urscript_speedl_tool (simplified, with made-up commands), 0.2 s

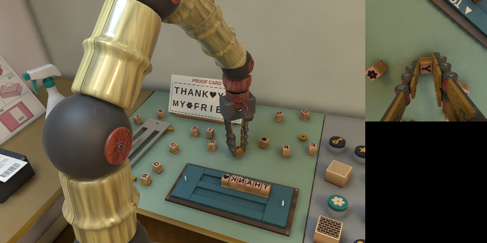R 99 637 747, 0 100 -1, -97 -1 -25, 21. Base. Camera 675, -7 57 82, 99 11 0

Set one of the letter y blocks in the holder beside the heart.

speedl(in_tool([0.003, 0.001, -0.011, 0.00, -0.01, 0.02]), a=5)
rq_move(220)
set_base([0.000, 0.000, 0.00])
